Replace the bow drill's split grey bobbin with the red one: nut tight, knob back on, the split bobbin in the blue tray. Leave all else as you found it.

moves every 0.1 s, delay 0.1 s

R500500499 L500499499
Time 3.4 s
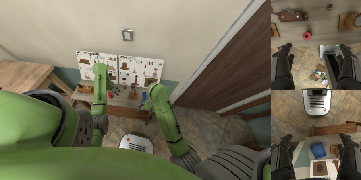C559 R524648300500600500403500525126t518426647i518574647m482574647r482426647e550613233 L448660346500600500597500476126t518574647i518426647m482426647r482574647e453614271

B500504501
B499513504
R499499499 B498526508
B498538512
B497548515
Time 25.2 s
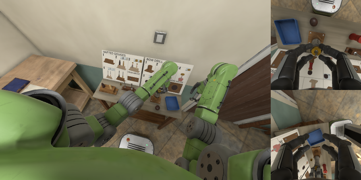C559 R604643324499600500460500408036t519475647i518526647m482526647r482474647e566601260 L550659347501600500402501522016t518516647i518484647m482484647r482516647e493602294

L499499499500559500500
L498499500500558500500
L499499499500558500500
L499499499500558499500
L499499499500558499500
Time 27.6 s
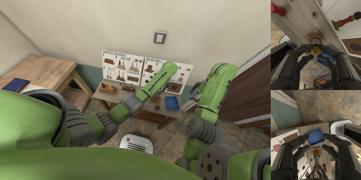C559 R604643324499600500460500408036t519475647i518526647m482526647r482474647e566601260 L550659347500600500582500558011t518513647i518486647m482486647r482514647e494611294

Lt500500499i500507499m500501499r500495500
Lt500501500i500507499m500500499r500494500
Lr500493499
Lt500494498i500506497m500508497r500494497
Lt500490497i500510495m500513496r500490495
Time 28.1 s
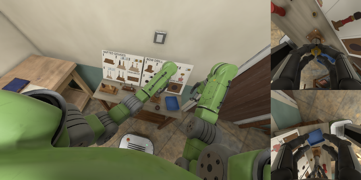C559 R604643324499600500460500408036t519475647i518526647m482526647r482474647e566601260 L550659347500600500582500558004t519512647i518491648m482489647r482510648e494611294

Lt500488496i500515493m500516494r500487493
L498499499500488500500t500491496i500514493r500486493
L498499499500465500500i500515492
L499499499500448500500t499492496i500514493m500513494
L499498499500442500500
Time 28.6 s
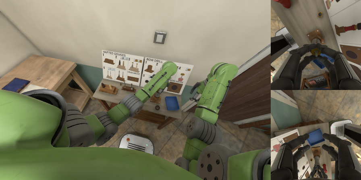C559 R604643324499600500460500408036t519475647i518526647m482526647r482474647e566601260 L550659347500600500559500580000t520507646i518494646m482493646r482508646e494610294

L499498499500442500500
L498498500500442500500
L498498499500441500500
L498498499500441500500
L498498499500441500500
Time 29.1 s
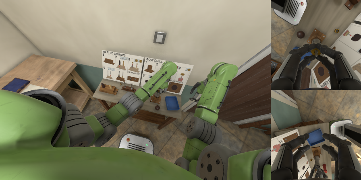C559 R604643324499600500460500408036t519475647i518526647m482526647r482474647e566601260 L549659347500600500461500592000t520507646i518494646m482493646r482508646e493605294

L498498499500441500500e501493501
L498498499500442500500
L498498499500442500500
L498499499500442500500
L498498499500441501500
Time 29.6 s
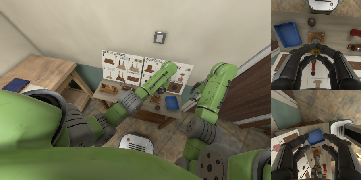C559 R604643324499600500460500408036t519475647i518526647m482526647r482474647e566601260 L549659347501600500401501512000t520507646i518494646m482493646r482508646e493601293

L498498498500441500500
L498499498500442500500e500497501
L498498498500442500500e501500502
L499498498500442500500e502502502
L499499498500441500500
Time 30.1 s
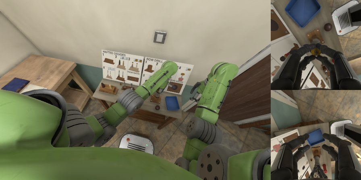C559 R604642324499600500460500408036t519475647i518526647m482526647r482474647e566600260 L549658347500600500440500420000t520507646i518494646m482493646r482508646e493597293

L499498498500441500500
L498498499500441500500
L499499499500442500500
L499498499500441499500
L499498499500441500500
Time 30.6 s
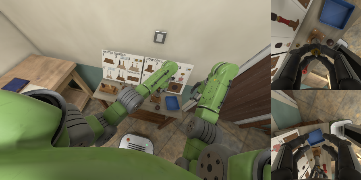C559 R604642324499600500460500408036t519475647i518526647m482526647r482474647e566600260 L550658347500600500539500408000t520507646i518494646m482493646r482508646e493593294

L498499499500454500500
L499499499500477500500
hold
L499498498500499500500
hold
